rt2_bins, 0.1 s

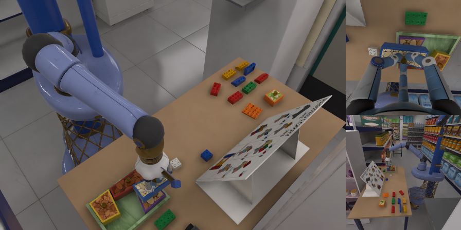R 624 66 125, 0 1 -100, -28 -96 -1, 10, tips 0 -11 146, 11 6 146, -13 7 146. Base. Camera 946 -70 873, -53 33 -78, 52 85 0

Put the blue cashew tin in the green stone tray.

0 133 108 127 128 128 128 255 128 128 128 128 128 128 128 128 128 128 128 128
